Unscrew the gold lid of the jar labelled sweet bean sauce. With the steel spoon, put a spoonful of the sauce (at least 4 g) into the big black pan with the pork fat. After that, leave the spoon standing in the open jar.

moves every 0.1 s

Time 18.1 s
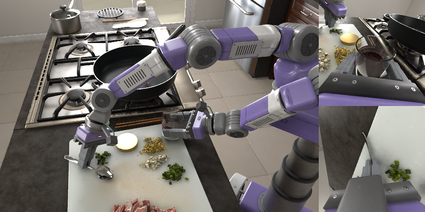C540 R441668379465586464553550568003e528588418 L506661418409529530531500595075e598586372

hold
hold
R500499500
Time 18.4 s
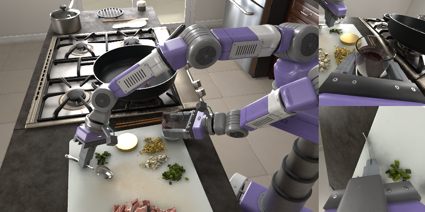C540 R441668379465586464553550569001e528588418 L506661418409529530531500595075e598586372

R501497501
R501491501
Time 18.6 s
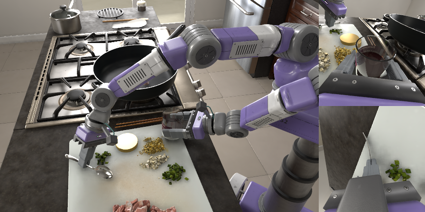C540 R441668380465586464553550569001e528587418 L506661418409529530531500595075e598586372

R502484501
R502477503
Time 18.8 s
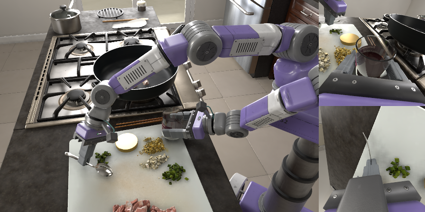C540 R441665380465586464553550568001e528584418 L506661418409529530531500595075e598586372

R503473504
R503475503
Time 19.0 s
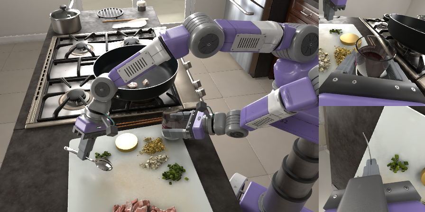C540 R442659381465586464553550568001e529578419 L506661418409529530531500595075e598586372

R502481502
R502489501
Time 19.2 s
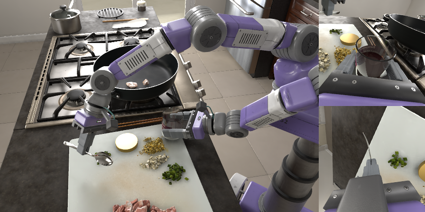C540 R442654381465586464553550568001e530575419 L506661418409529530531500595075e598586372

R501495500
hold
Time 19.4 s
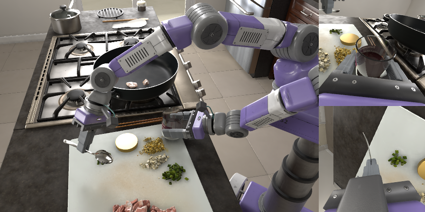C540 R442653381465586464553550568001e530573419 L506661418409529530531500595075e598586372

hold
hold
Re497501507
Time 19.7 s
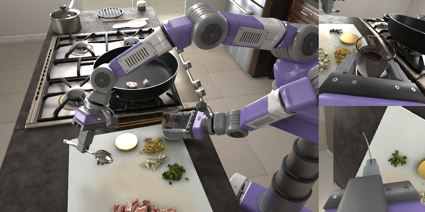C540 R442653381465586464553550568001e530573419 L506661418409529530531500595075e598586372

Re495501513
Re495501514
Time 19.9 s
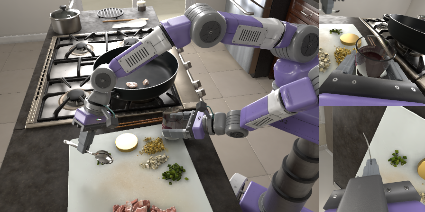C540 R443653381465586464553550569001e529574422 L506661418409529530531500595075e598586372

Re495502513
Re495503513
